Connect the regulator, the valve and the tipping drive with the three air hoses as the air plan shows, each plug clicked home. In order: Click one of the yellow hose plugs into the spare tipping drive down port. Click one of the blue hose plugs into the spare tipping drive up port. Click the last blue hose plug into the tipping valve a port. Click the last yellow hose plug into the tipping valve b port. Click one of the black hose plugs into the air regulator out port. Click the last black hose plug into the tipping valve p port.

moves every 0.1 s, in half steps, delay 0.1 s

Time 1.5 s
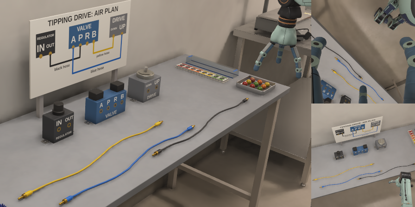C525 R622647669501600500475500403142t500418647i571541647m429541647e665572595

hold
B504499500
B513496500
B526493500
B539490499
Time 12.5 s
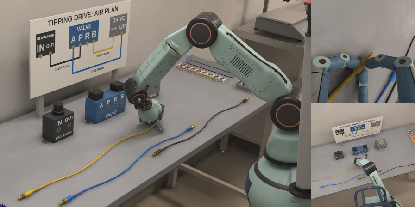C525 R525727707542571556591465477013t500485632i512506631m488508632e551615651

R504462524514476491500t500506497i496497497m507494495
R506470534507468496500t500507496i496497497m508493494
R505478538503464500500m508492493
R506484540500462500500t500508495i497498499m509492492
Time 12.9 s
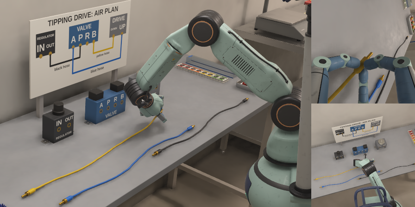C525 R526719711536562570591461488010t500485632i509505630m488508632e553611649

R506486540500462500500m509491491
R506488540501464501500t500509494m510490491
R506488540501464501500t500508494i498499500m509490491
R506488540500462500500t500509494i497499500m510490491
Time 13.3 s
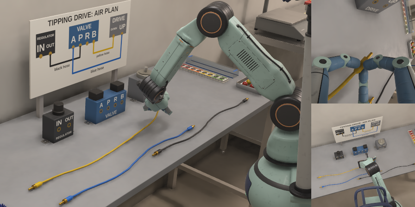C525 R526716720515562577591461514010t500485632i509504630m488508632e559604651

R506490540500462500500
R506492540500462500500t500510493i496498499m512489489
R505494538500464500500t500511491i495497497m513488487
R505496538500464500500t500512491m514487486
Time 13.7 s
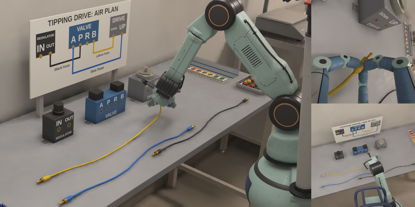C525 R527713729493562578583460539010t500485632i508504630m487507633e567599655

R505498541501462501500t500510492i497498499m512488488
R505500541501462501500t500511491i497497499m513487487
R505502541500462500500t500512491m514487486
R505506541499462501500
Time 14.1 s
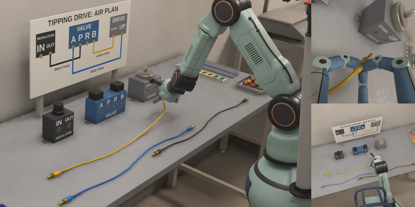C525 R527713738471561574569460560009t500485632i507504629m487507633e573597662

R505508541499460501500i497498500
R505508541500462500500
R503510540501462501500
R503510537500464503500i498498500m514487485
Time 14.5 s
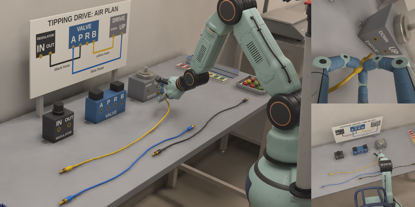C525 R528715746452562562550460577009t500485633i507504629m487507633e579599672

R503508534499468501500t500512490i499499501
R502506524500476500500
R503504514500484500500t499511491i501500503m513487486
R500502506t499509492i502501502m511489489
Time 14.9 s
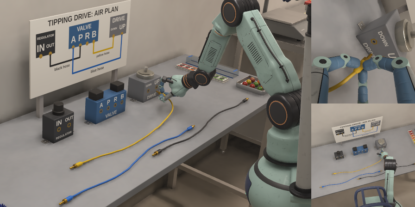C525 R529717753439562550531461587009t500485633i507504630m487507632e583603681

hold
Rt499510492i502500502
hold
hold
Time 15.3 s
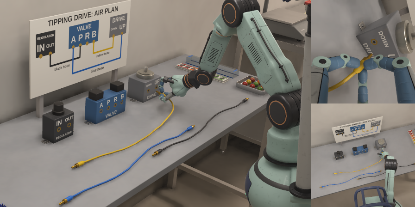C525 R529717754438562548528461587010t500485632i509505631m487507632e584604682

R492500503499498499500
R484502504497494497500
R479502507497492494500
R476502510497494494500
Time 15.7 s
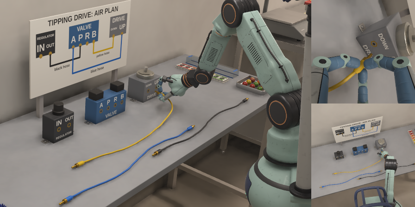C525 R528717754437562547527461588010t500485632i510504631m487507632e583604682

R477502509496494496500
R482502507497496497500
R485502507500498497500
R485500507499498499500
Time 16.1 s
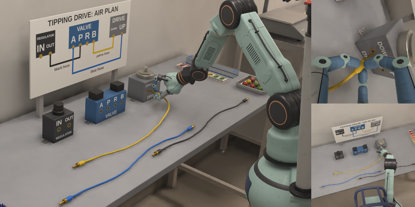C525 R523718756438566542521463590011t500485632i510504631m487507632e582606683

R487498507
R490498507
R490498507i499500500
R489498509t499511491i497499499m513488487
